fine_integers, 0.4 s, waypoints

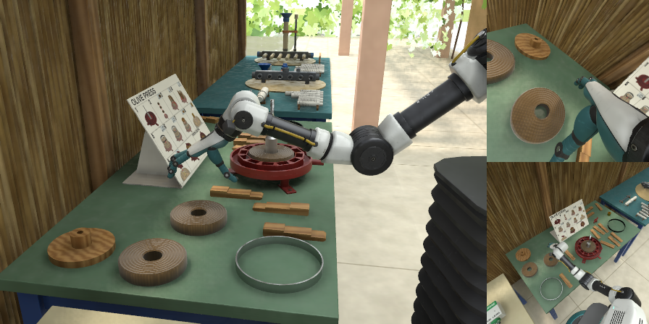R 668 -299 96, 2 5 -100, 98 -20 0, 96, tips 15 -36 106, 21 130 107, 4 131 108, -13 131 104, -30 124 85. Base. Camera 598 763 560, -3 -93 -36, -100 3 0
66802,-29872,9606,-24084,-19668,-709,9600,1496,-3649,10583,2086,13012,10669,365,13051,10779,-1264,13082,10413,-3024,12375,8501,0,0,0

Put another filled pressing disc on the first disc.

66911,-29286,5325,-24170,-19567,-594,9600,1490,-3659,10572,2069,13081,10654,375,13129,10707,-1254,13115,10486,-2993,12498,8262,1,0,0
